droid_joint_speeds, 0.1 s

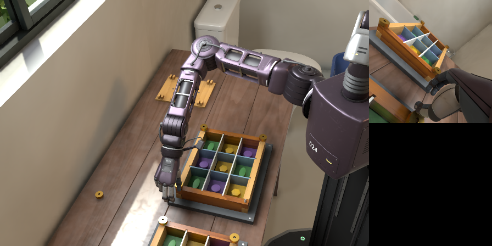R joints 101 64 -121 110 87 -31 1, 478 -199 79, 0 1 -100, 71 71 0, 29, tips 24 22 103, 20 64 105, 5 63 105, -9 34 55, -18 33 50. Torso joints 649. Base. Camera 738 563 1076, -29 -69 -67, -89 44 -7

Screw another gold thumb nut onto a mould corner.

[0.04, 0.10, 0.01, 0.02, 0.08, -0.11, -0.23, 0.61, -0.025, -0.016, 0.007, 0.000, 0.000, 0.000, 0.000, 0.000, 0.000, 0.000, 0.000, 0.000, 0.000, 0.000, 0.000, 0.000, 0.000, 0.000, 0.00]
